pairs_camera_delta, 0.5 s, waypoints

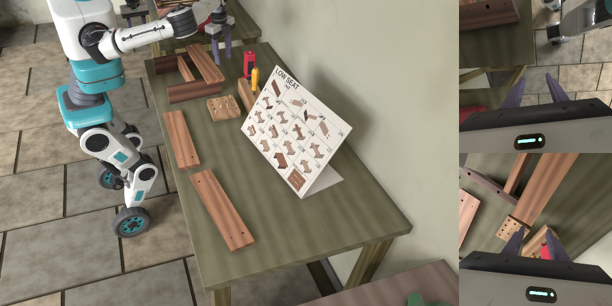R -27 -409 1580, 8 73 68, 69 -53 48, 57. L -457 -585 1856, 0 71 70, -93 26 -27, 56. Base. Camera 998, 0 -71 -70

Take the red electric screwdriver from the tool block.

R: position x=+45 y=-25 z=-47 rotation rx=-3.5 ry=-17.7 rz=-27.3 grip=+8 | L: position x=+0 y=+0 z=+0 | base forward=+0 left=+0 turn_left=+0.0
